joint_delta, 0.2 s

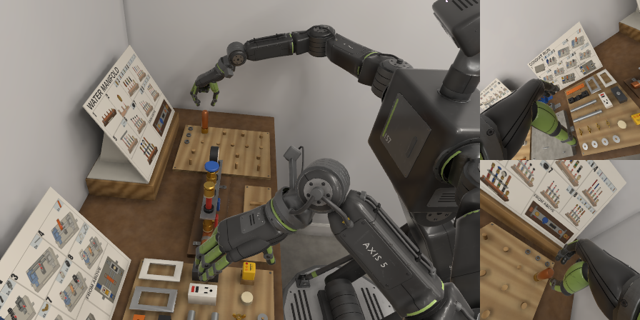R joints 90 69 -103 71 86 -41 14, 567 -518 944, 0 0 -100, 99 -13 0, 39, tips 15 20 124, 24 74 126, 6 74 125, -10 40 66, -21 39 60. L joints 75 59 -50 107 65 -90 39, 519 297 1113, 0 0 -100, -100 0 0, 96, tips 15 12 123, 21 -106 124, 4 -106 125, -13 -107 122, -28 -104 102. Torso joints 450. Base. Camera 584 650 1635, -11 -76 -64, -99 8 8

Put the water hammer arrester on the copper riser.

R488498499497496514503499t500500501i500500500r500500500l500500500 L500500500501500500500500 B500500500
